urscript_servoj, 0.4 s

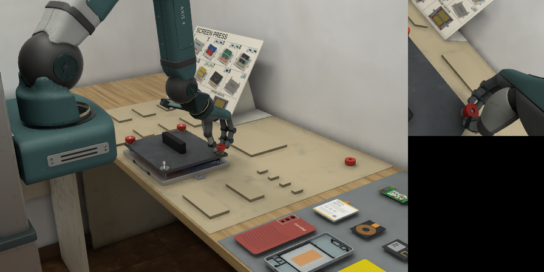R joints -12 40 135 -39 0, 498 108 62, 11 3 -99, 97 20 12, 21, tips 14 27 124, 23 64 125, 6 63 126. Torso joints 689. Base. Camera -175 -924 568, 48 80 -36, 85 -53 -3
servoj([-0.2086, 0.7014, 2.3580, -0.6816, 0.0049])
rq_move(199)
set_thumb([0.014, 0.027, 0.124])
set_index([0.023, 0.064, 0.125])
set_middle([0.006, 0.063, 0.126])
set_torso([0.689])
set_base([0.000, 0.000, 0.0000])

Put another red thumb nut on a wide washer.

servoj([-0.2096, 0.7009, 2.3595, -0.6823, 0.0054])
rq_move(158)
set_thumb([0.014, 0.020, 0.124])
set_index([0.024, 0.073, 0.125])
set_middle([0.006, 0.074, 0.125])
set_base([0.000, 0.000, 0.0002])
